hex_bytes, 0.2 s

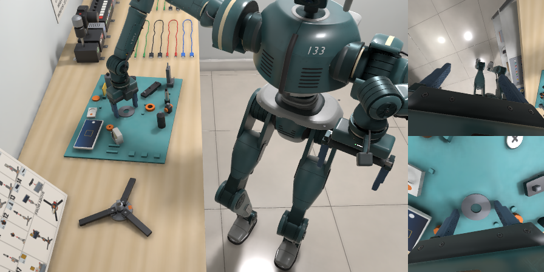R -307 1002 1132, -1 100 1, 72 0 70, 80. L 312 653 531, 0 100 0, -85 0 53, 110. Base. Camera 1025, 0 71 70, 100 0 0

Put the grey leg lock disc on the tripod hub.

7FB7FD84480080080046F800800800800800800000800800800
